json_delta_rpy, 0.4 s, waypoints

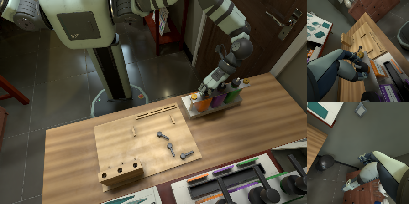R 474 -328 1240, 1 0 -100, 96 -29 1, 81, tips 13 -10 103, 18 89 104, 3 90 105, -11 90 102. L 402 509 945, -1 0 -100, -52 85 1, 33, tips 12 -16 105, 20 -61 105, 5 -62 106, -8 -34 50. Base. Camera 812 277 1536, -54 1 -84, 7 100 -3

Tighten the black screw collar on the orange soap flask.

{"right": {"position": {"x": 0.9, "y": -1.0, "z": -0.8}, "rotation": {"roll": 0.1, "pitch": 0.0, "yaw": 0.0}}, "left": {"position": {"x": 0.6, "y": 0.2, "z": -0.1}, "rotation": {"roll": 0.2, "pitch": 0.0, "yaw": 52.8}, "grip": 0.56, "thumb": {"thumb_x": 0.5, "thumb_y": 5.5, "thumb_z": 0.0}, "index": {"index_x": 0.0, "index_y": -6.5, "index_z": 0.0}, "middle": {"middle_x": 0.0, "middle_y": -6.5, "middle_z": 0.0}, "ring": {"ring_x": 0.0, "ring_y": 0.0, "ring_z": 4.2}}}
